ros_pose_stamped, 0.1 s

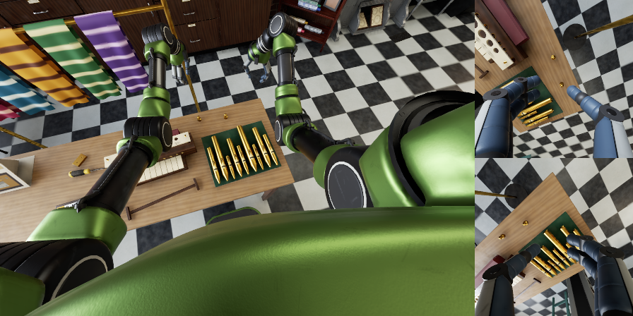R 689 -278 352, -1 0 -100, -55 -84 0, 39, tips 0 -29 145, 12 27 147, -12 27 147. L 784 33 348, -1 0 -100, 84 -54 -1, 40, tips 0 29 146, 12 -28 147, -12 -28 147. Base. Head -16 68. Camera 91 -17 981, 35 -10 -93, -28 -96 0
right_pose: {position: {x: 0.6895, y: -0.2782, z: 0.3519}, orientation: {x: 0.959, y: -0.285, z: -0.004, w: 0.001}}
right_gripper: {position: 0.0394}
right_thumb: {thumb_x: 0.0000, thumb_y: -0.0291, thumb_z: 0.1452}
right_index: {index_x: 0.0115, index_y: 0.0274, index_z: 0.1467}
right_middle: {middle_x: -0.0115, middle_y: 0.0274, middle_z: 0.1467}
left_pose: {position: {x: 0.7842, y: 0.0327, z: 0.3482}, orientation: {x: -0.878, y: -0.479, z: 0.002, w: 0.002}}
left_gripper: {position: 0.0399}
left_thumb: {thumb_x: 0.0000, thumb_y: 0.0288, thumb_z: 0.1457}
left_index: {index_x: 0.0115, index_y: -0.0282, index_z: 0.1469}
left_middle: {middle_x: -0.0115, middle_y: -0.0283, middle_z: 0.1469}
base: {forward: 0.0000, left: 0.0000, turn_left: 0.000}
head: {pan: -0.280, tilt: 1.190}

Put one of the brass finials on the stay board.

right_pose: {position: {x: 0.6890, y: -0.2784, z: 0.3198}, orientation: {x: 0.959, y: -0.285, z: -0.004, w: 0.000}}
right_gripper: {position: 0.0400}
right_thumb: {thumb_x: 0.0000, thumb_y: -0.0293, thumb_z: 0.1453}
right_index: {index_x: 0.0115, index_y: 0.0281, index_z: 0.1468}
right_middle: {middle_x: -0.0115, middle_y: 0.0281, middle_z: 0.1468}
left_pose: {position: {x: 0.7842, y: 0.0324, z: 0.3161}, orientation: {x: -0.878, y: -0.479, z: 0.002, w: 0.002}}
left_gripper: {position: 0.0401}
left_thumb: {thumb_x: 0.0000, thumb_y: 0.0287, thumb_z: 0.1457}
left_index: {index_x: 0.0115, index_y: -0.0277, index_z: 0.1472}
left_middle: {middle_x: -0.0115, middle_y: -0.0278, middle_z: 0.1472}
base: {forward: 0.0000, left: 0.0001, turn_left: 0.000}
